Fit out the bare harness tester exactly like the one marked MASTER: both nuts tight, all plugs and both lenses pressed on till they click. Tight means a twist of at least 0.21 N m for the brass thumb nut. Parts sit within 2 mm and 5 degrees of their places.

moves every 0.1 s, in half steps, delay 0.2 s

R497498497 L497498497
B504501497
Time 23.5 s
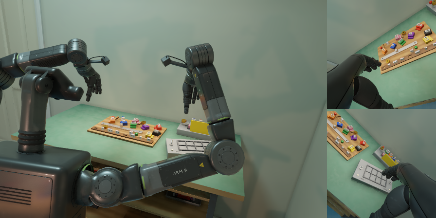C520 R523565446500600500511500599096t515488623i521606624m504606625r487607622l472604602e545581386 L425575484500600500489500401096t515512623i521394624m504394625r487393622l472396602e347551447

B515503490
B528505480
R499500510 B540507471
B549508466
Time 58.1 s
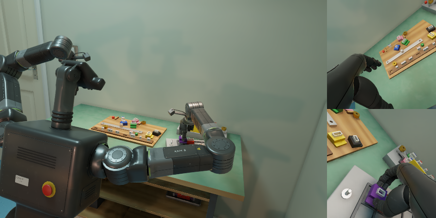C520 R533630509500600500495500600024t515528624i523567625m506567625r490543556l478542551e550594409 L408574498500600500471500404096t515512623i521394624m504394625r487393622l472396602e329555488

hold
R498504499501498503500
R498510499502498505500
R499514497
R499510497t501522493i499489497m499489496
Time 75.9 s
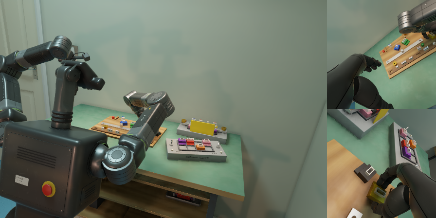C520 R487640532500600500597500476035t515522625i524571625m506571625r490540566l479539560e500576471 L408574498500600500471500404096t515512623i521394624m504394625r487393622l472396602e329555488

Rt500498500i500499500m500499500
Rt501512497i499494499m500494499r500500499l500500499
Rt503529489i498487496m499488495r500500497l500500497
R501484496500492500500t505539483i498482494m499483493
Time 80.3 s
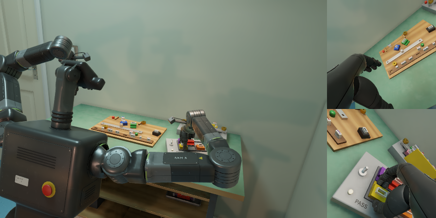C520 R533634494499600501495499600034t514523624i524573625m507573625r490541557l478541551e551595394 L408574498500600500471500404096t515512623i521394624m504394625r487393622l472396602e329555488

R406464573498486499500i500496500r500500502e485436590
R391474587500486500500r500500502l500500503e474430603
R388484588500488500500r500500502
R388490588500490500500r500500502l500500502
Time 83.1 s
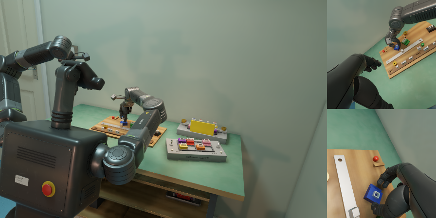C520 R446635567500600500458500591040t514519624i524574625m506575625r490540566l479539559e494586477 L408574498500600500471500404096t515512623i521394624m504394625r487393622l472396602e329555488

hold
R501510498
R501520498
R501524496
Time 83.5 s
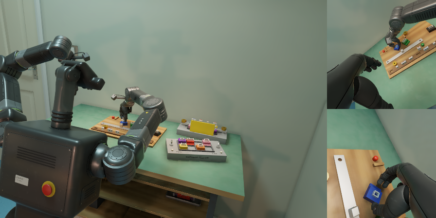C520 R446635567500600500458500591040t514519624i524574625m506575625r490540566l479539559e494585476 L408574498500600500471500404096t515512623i521394624m504394625r487393622l472396602e329555488

R501518496t501502500i500498500m500498500
R501512496t501508500i500493500m500492500
R501506498t501502500i500498500m500498500
Rt501510498i500496499m500496499r500500499l500500499
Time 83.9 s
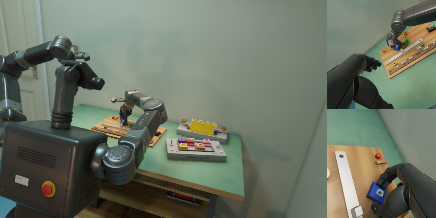C520 R446640567500600500458500591039t515520624i524573625m506574625r490540566l479539559e494587477 L408574498500600500471500404096t515512623i521394624m504394625r487393622l472396602e329555488

Rt499500500i500499500m500499500r500500501l500500501
Rt500502501i500497501m500496501
Rt499496501i500502501
Rm500496500
Rt501509498i500495499m500496498r500500499l500500499
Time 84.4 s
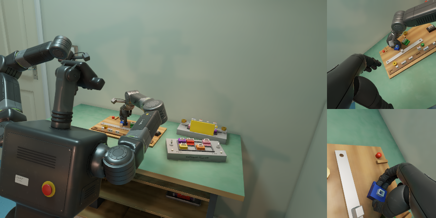C520 R446641567500600500458500591029t515525624i524569626m506569625r490540566l478539560e494587477 L408574498500600500471500404096t515512623i521394624m504394625r487393622l472396602e329555488

Rt502526492i499486496m500490495r500500497l501500497
R499498496t504539485i498479494m499484493
Rt504538484i497481494m499481492r500500497
Ri497481493r500500497l501500497
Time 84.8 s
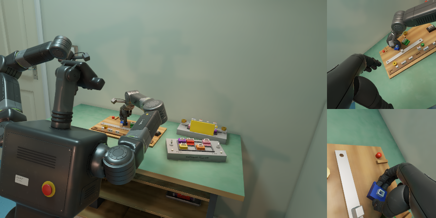C520 R446641567500600500458500591025t515527624i524567625m506566625r490540565l479539558e494587477 L408574498500600500471500404096t515512623i521394624m504394625r487393622l472396602e329555488

Ri497480493m499481491
Rt504536484i498481493r500500497
Rt504534486i498482494m500483493r500500497l500500498
R503484497t503530488i498484495m501485494l500500498
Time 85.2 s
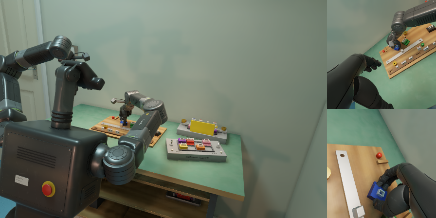C520 R446641567500600500458500591024t515527624i523566625m505566625r491540561l480539555e495587477 L408574498500600500471500404096t515512623i521394624m504394625r487393622l472396602e329555488

R506458494502502501500t503529489i498485495m501486494r500501497l500500498
R526440480502506501500t503527490i498486496m499486494l500501498
R558438455500510500500t502526491i499487496m499487495e558448461
R589448434500512500500t502525491r499501499
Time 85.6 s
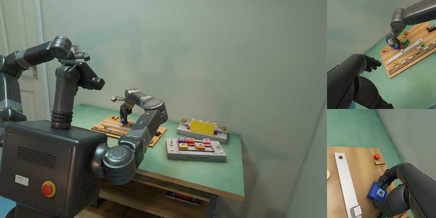C520 R446636567500600500459500591024t515527624i523566625m507566625r491540558l479539553e495586476 L408574498500600500471500404096t515512623i521394624m504394625r487393622l472396602e329555488

R606458423500512500500t502524492i499487496r499501499l500501499
R612470419500512500500i498488496m499488495
R612476417498512499500t502523492r500501499l500501499e594476414
R612478417498510499500t502524492r500502499e586484412
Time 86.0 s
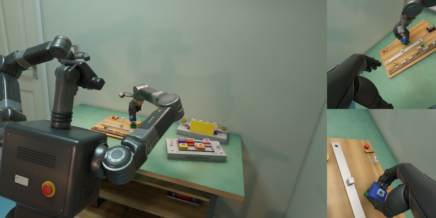C520 R463627554500600501466499594024t515527624i524566625m506566625r490541557l479541552e511576466 L408574498500600500471500404096t515512623i521394624m504394625r487393622l472396602e329555488

R612480417498510499500t502526491i498487496m500487495e582494406
R612484417498510499500t503530489i498485496m500485494e578510407
R612486417498510499500t503531488i498484495m500484493e569516406
R612490417498508499500e563520401
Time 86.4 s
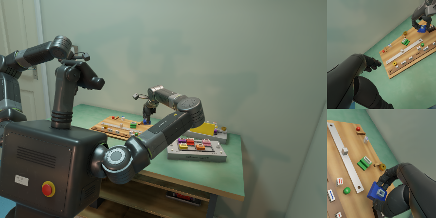C520 R486623538500600501474499596024t515527624i523566625m506566625r490543556l478542551e529573447 L408574498500600500471500404096t515512623i521394624m504394625r487393622l472396602e328555488

R615492415498510499500e555522399
R614494417498510499500t503530489m499485494e549532397
R612494417498510499500e541538402
R610500418497510501500t503529489i498485495m499486494e534544404
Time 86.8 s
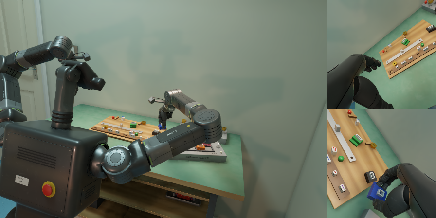C520 R508621521500600501480499598024t515527624i523566625m507566625r490543556l478542551e542576427 L408574498500600500471500404096t515512623i521394624m504394625r487393622l472396602e329555488

R610500418500510500500t502528490i499486496e526546408
R606510421500512500500t502527491m499487495e519550416
R601518425498512499500e513550422
R578530443498512499500t503526491i498487496
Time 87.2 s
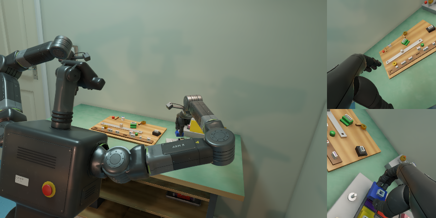C520 R530622505500600501487499599024t515527624i524566625m506566625r490543556l478542551e549585407 L408574498500600500471500404096t515512623i521394624m504394625r487393622l472396602e329555488

R546540467498508499500
R516538484499506497500t503525491i498488496m500488495
R502520494
Rt503526491
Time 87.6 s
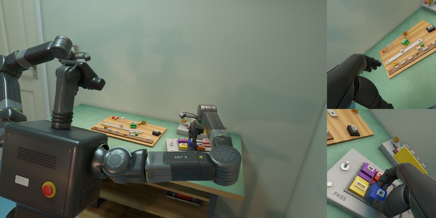C520 R544629495500600500494500600024t514527624i524566625m506566625r490543556l478542551e551594395 L408574498500600500471500404096t515512623i521394624m504394625r487393622l472396602e329555488

Rt503527491i498487496m499487495
Rt503528490m499486495
hold
hold
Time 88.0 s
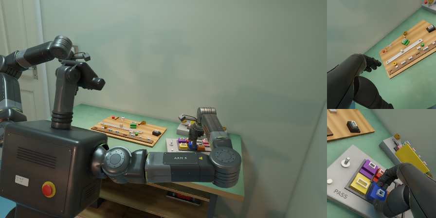C520 R544630495500600500495500600024t514527624i524566625m506566625r490543556l478542551e551595394 L408574498500600500471500404096t515512623i521394624m504394625r487393622l472396602e329555488

R496496501t503527490
R495496502
hold
hold
